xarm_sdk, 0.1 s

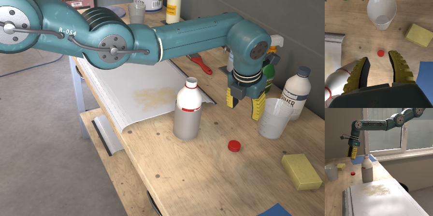R 622 -37 148, 30 11 -95, 34 -94 0, 53. Camera 111 -490 645, 39 68 -62, 89 -46 4
arm.set_servo_cartesian([621.6, -37.0, 148.2, 179.9, -18.4, 20.2])
arm.set_gripper_position(489)

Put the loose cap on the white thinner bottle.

arm.set_servo_cartesian([621.6, -37.0, 129.2, 179.9, -18.4, 20.2])
arm.set_gripper_position(483)
